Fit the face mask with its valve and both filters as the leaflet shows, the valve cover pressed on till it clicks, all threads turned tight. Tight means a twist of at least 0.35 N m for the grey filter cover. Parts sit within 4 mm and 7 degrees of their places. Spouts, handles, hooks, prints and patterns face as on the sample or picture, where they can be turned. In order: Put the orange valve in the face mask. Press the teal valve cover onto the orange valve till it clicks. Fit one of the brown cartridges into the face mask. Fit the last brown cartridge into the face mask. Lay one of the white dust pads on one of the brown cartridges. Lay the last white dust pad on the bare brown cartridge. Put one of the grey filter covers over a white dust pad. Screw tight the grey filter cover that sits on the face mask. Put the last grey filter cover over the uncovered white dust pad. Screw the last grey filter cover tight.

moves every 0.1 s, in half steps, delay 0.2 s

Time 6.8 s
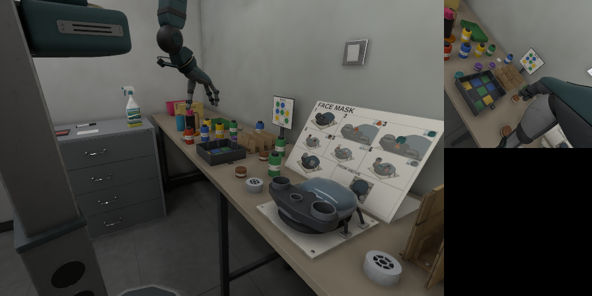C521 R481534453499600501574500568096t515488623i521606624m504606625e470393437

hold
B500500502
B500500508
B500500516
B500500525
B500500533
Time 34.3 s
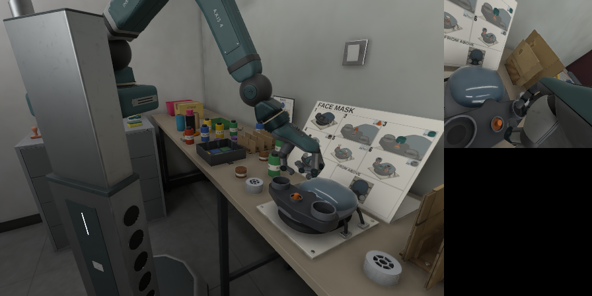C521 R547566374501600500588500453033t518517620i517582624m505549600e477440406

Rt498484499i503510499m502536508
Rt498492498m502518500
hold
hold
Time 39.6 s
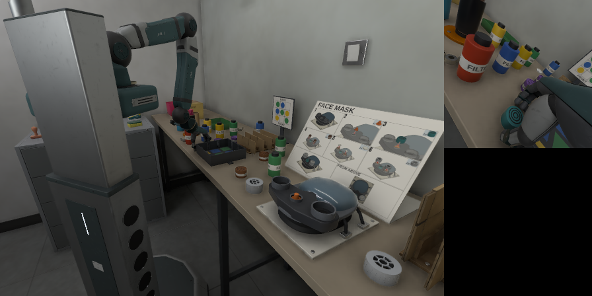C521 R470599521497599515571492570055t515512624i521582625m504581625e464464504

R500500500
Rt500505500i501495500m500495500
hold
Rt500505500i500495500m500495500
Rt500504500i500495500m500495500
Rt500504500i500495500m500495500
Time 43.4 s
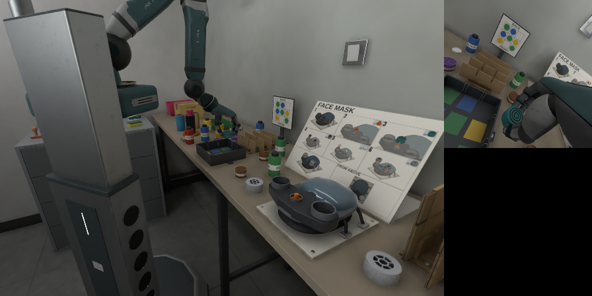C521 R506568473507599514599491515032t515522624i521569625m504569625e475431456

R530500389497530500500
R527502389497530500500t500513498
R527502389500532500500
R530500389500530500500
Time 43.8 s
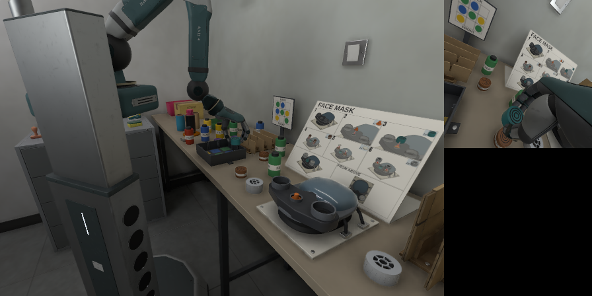C521 R513568450509599512599492491032t515522624i521569625m504569625e477431441

R533500389499528499500
R536500391499526499500
R539502394497524500500
R543500395497522500500
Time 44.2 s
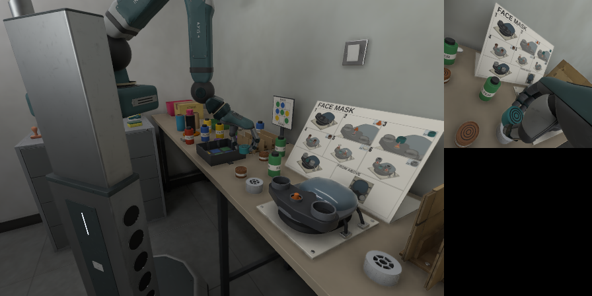C521 R520568428512599510595491470032t515522624i521569625m504569625e477431428

R546500395500522500500
R548500397500520500500
R548500399499518499500
R545500402499516499500
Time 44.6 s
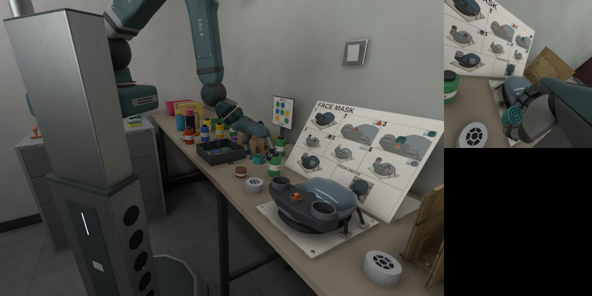C521 R530568406513599508589492454032t515522624i521569625m504569625e476434417

R545502405499514499500
R542502411497512500500
R537504422500510500500
R525506444500508500500
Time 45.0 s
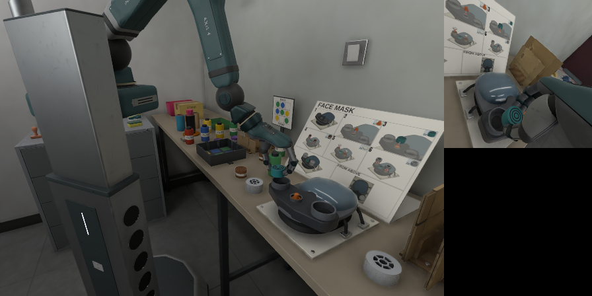C521 R540569386514599506583491445032t515522624i521569625m504569625e477439409

R516508463
R506506481
hold
hold
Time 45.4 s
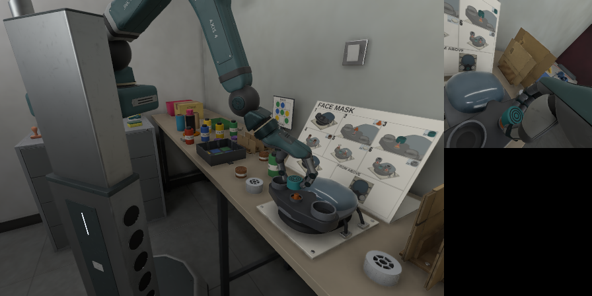C521 R546570375514599505580492441032t515522624i521569625m504569625e478442405

hold
R504514501t502522494i499486496m501492497
R506526503t504534488i499478493m501487496
R504526501t504537486i499476492m501486495
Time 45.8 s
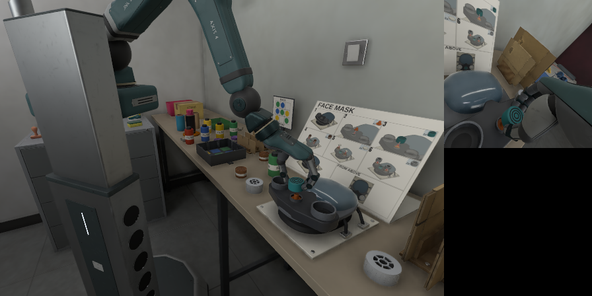C521 R546571375514599505580491441032t515522624i521568625m504569625e478443405

R503518500t504538486i499475491m501485495
R500516500
R500516500t504538485
R500516500t505538485
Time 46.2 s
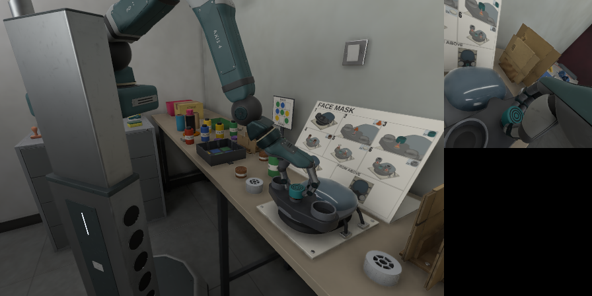C521 R547576375514599505580492441030t514523624i523567625m504568625e481447404

R499516501
R499520501
R499522501
R499522501
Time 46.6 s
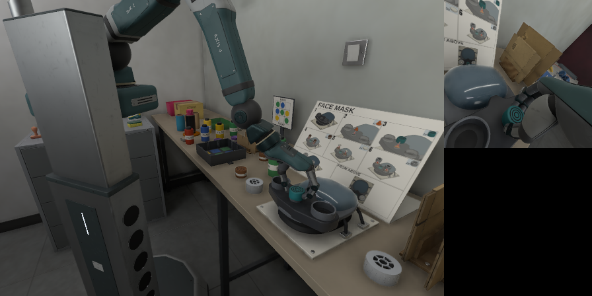C521 R547577375514599505580491441030t515523624i523567625m504568625e481449404

hold
hold
R499526501
R499530501
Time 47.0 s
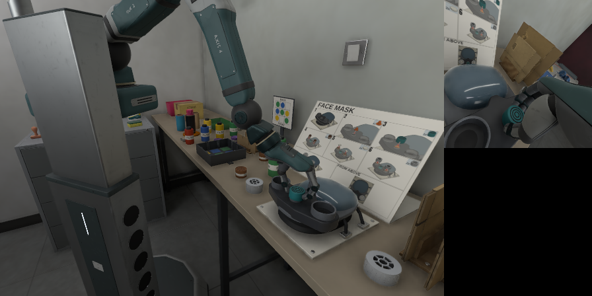C521 R547577375514599505580491441030t515523624i523568625m504568625e481449404

R499532501
R499534501
R499534501
hold
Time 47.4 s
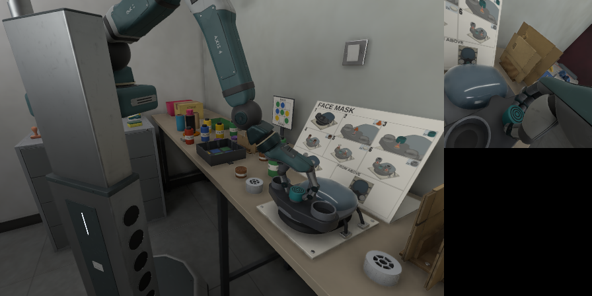C521 R547578375514599505580491441030t515523623i523568625m504568625e482449403

hold
R499538501
R499542501
R499546501
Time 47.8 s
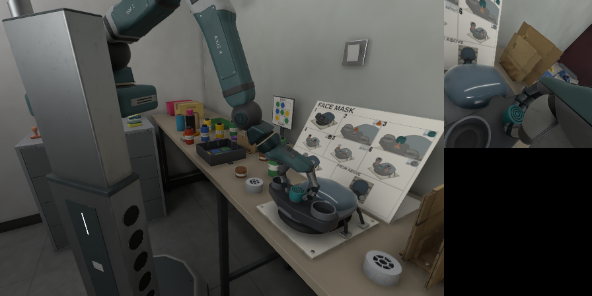C521 R547578375514599505580491441030t515524623i523568625m504569625e482450403

R499548501
hold
hold
R499538501
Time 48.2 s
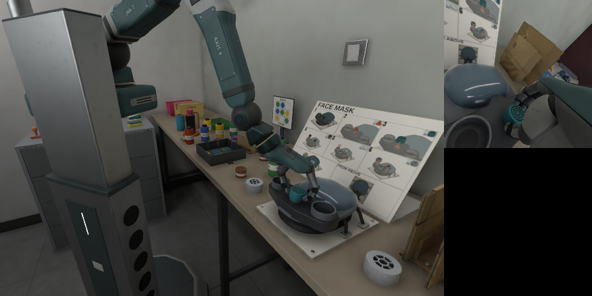C521 R547578375514599505580491441030t515525622i523569625m504569625e482450403

R499530501
R499522501
R499514501
R499508501
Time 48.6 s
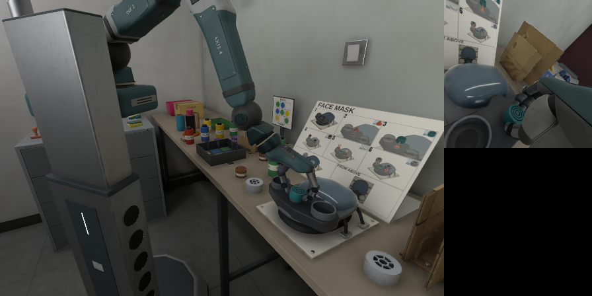C521 R547578375514599505580492441030t515525623i523569626m504570626e482449404

R499504501
R499504501
hold
hold
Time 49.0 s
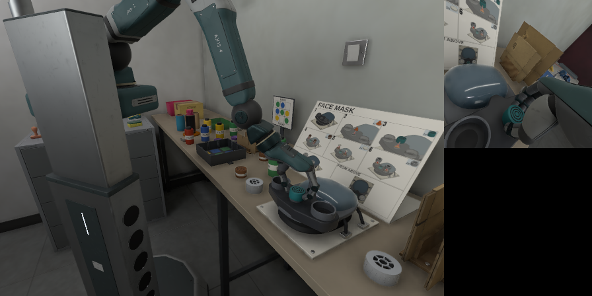C521 R547577375514599505580492441030t515524623i523569626m504569626e481448404

R500502500
R499498501499500499500
R499498501
R497498503497500497500
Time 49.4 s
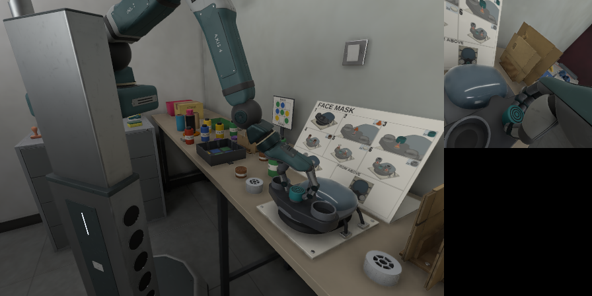C521 R547577375514599505580491441030t515524623i523568625m504569626e481448404

hold
R500500500499500499500
hold
hold
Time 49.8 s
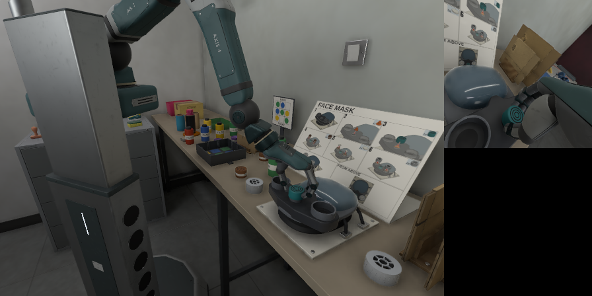C521 R546577375516599503581489442030t515524623i523568625m504569626e481448404

R499506501
R499510501501500501500
R500512500
R500512500
R500512500
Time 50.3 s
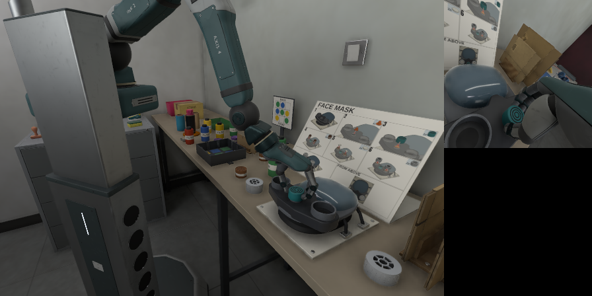C521 R546578375515599504581490442030t514524623i523568625m504569626e481449404

R499512501
hold
hold
R500516500
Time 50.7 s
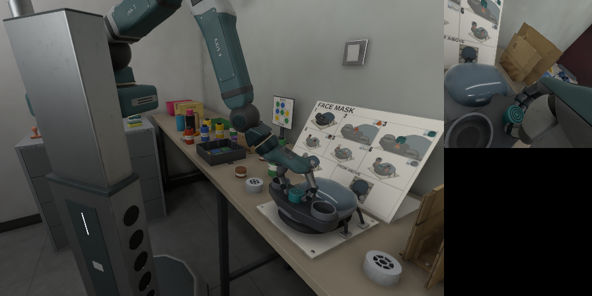C521 R546579375516599504580490442030t515524623i523568625m504569626e482450403

R499520501
R499522501
R499524501
R499524501
hold
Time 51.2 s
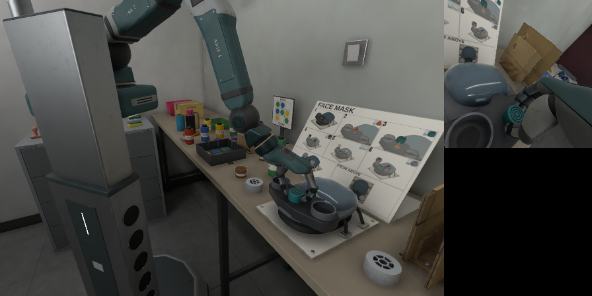C521 R546579375516599504580489442030t515524623i523568625m504569625e482450403

hold
R499528501
R499532501
R499534501
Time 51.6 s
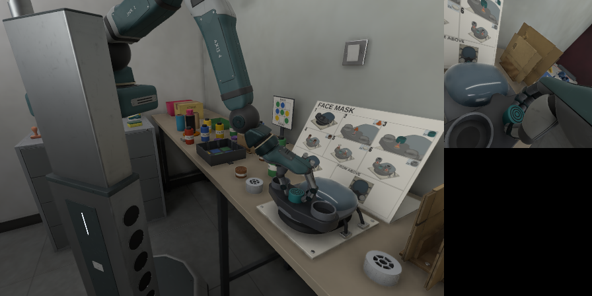C521 R546580375516599503580489442030t515524623i523568625m504569625e482451403

R499536501
hold
R499536501
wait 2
R499516501t502520495i498487496m500493498
R499498501t501500500i500499500m500499500
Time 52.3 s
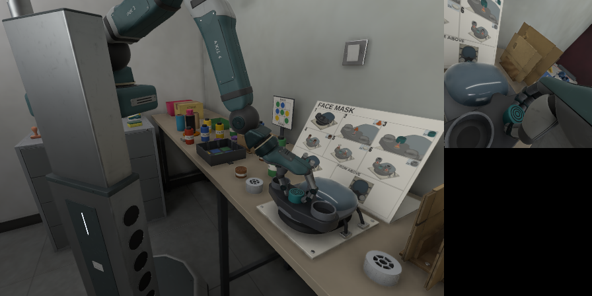C521 R546580375516599503580489442030t515524623i523568625m504568625e482451403

R500496500t500498500i500502500m500501500
R500494500t500496500i500504500m500503500
R499480501t500494500i500507500m500507500
R500466500i499507499m500507499
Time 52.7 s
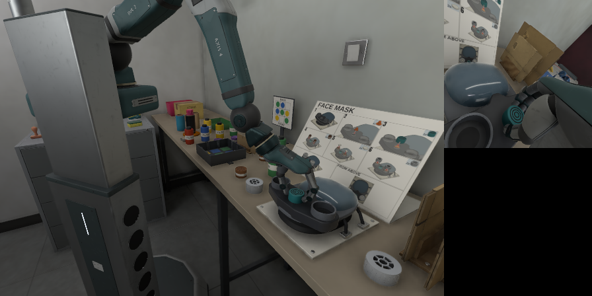C521 R546579375515599504581490442036t515521624i523571626m504571626e482449403

R499450499t500498501i498504500m500504500
R496444499i498501500m500501500
R496450499i499499500m500499500
R496464499
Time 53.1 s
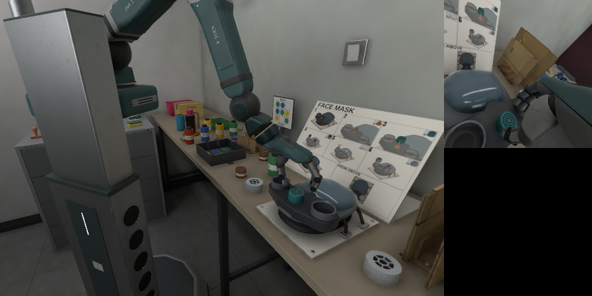C521 R546569375515599504580490442046t515516624i521577625m504577625e478442405

R497482500
hold
R500500500500500500500
hold
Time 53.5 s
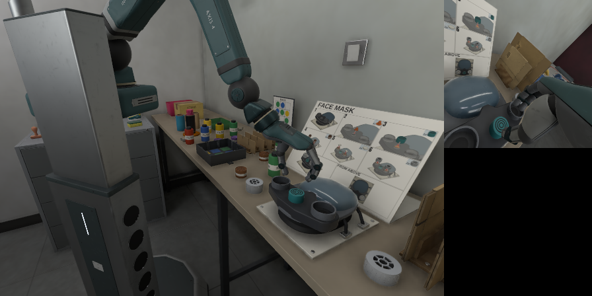C521 R545564375515599504580490441045t515517625i521576625m504576625e475438407

hold
Rt500497500i499504501m500496498
Rt501488501i498514502m501480487
Rt501478500i496522500m501472471
Rt500476498i495521498m502474459
Rt500482498i496515497m501488465
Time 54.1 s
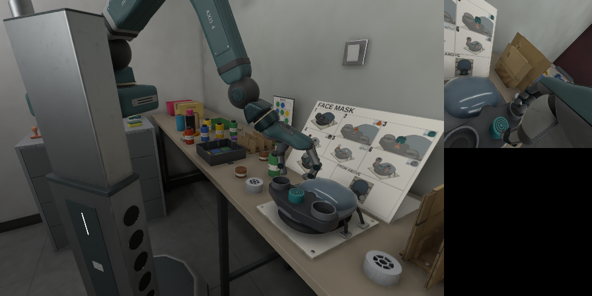C521 R545564375515599504580490441053t515505626i519590627m505556611e475438407

Rm501498483
Rm500499492
hold
Rm500499497
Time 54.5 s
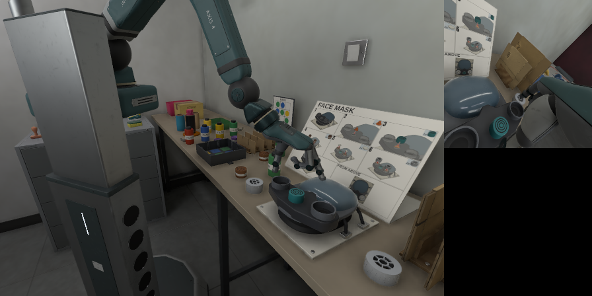C521 R545564375515599504580490441072t515488623i515605624m506545577e475438407

Rt500506502i500497501
R499502516501500499500t500518502i500489502
R498504537506500497500i500489501
R498504564507498496500i500487500
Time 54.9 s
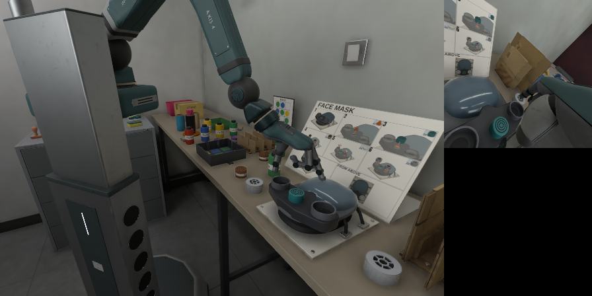C521 R545564376516599504580490441063t515495624i515601625m506544574e475438407

R497504588508496494500t500503500i500489500
R496506601511494494500t500504500i500495500
R496508606511494494500t500503500i500498500
R498508610512494493500t500514499i500489500m500500498
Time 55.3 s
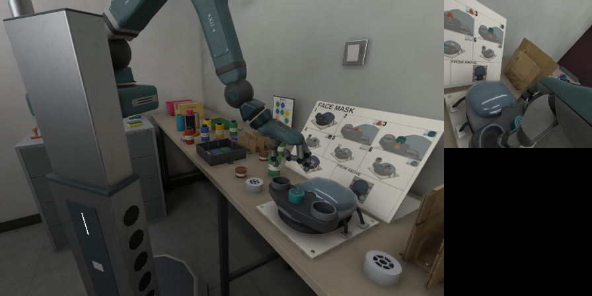C521 R545565393519598511581490443044t515506625i515586626m506544574e477436414

R499508612514492494500t500500499i500498500m501500500
R497508612513492495500t500498500m500500501
R497508612514492494500m500500501
R498508613515492495500t500498500
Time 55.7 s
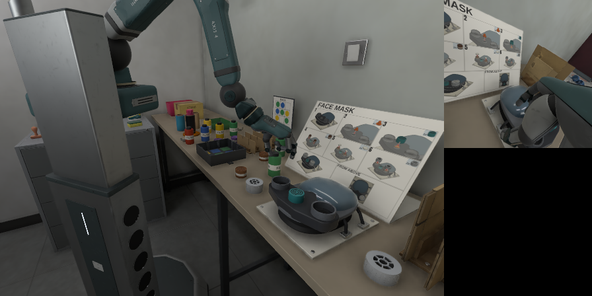C521 R544567416523595521584492446037t515511624i515583626m506543574e480436424

R498508613514490497500
R497506612514490497500
R497506612514490497500
R497510612516490498500
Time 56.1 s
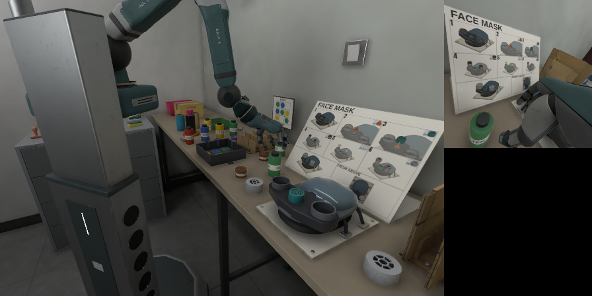C521 R543568440524592532587494451040t515509624i515584625m506544574e483438435

R498512610514490500500
R499522606514490500500
R498534599513490498500
R501552581508492500500
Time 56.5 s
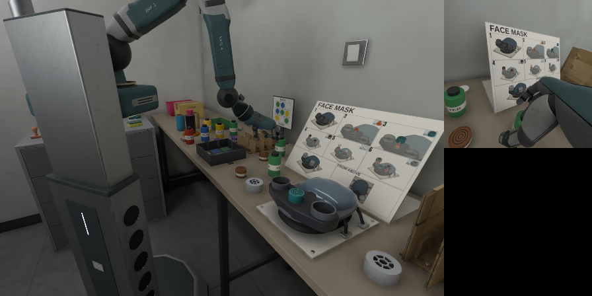C521 R543571463522588543591498458040t515509624i515584625m506544574e485441448

R508566556504492501500
R510558536503494500500
R506540522501496499500
R502520513
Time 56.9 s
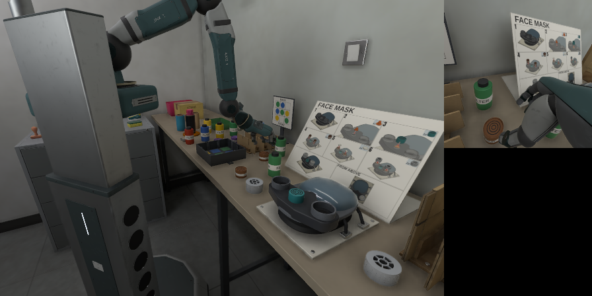C521 R544583477519586548593500463040t515509624i515584625m506544574e490453456

hold
hold
hold
hold
R502512507499498501500
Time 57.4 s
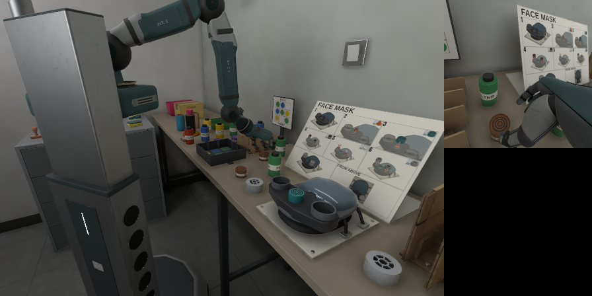C521 R544586478519585548593500464040t515509624i515584625m506544574e491456457

R503524514499496501500
R503530517
R503530517500496500500
R503528514
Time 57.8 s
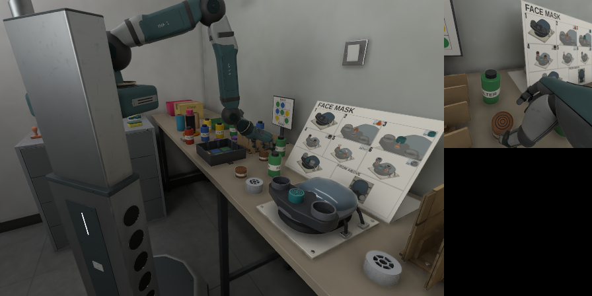C521 R545590481518586548594500465040t515509624i515584625m506544574e493460459

R505524513500498500500
R503520511500498500500
R503516508
R502510504
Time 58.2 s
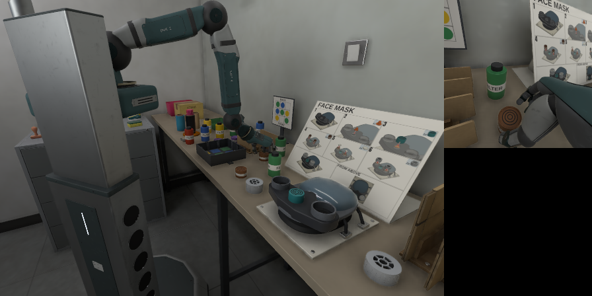C521 R546595484516586548595500467040t515509624i515584625m506544574e494465461

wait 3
Rt500505500i500495500
hold
Rt500505500i500495500
Rt500504500i500495500
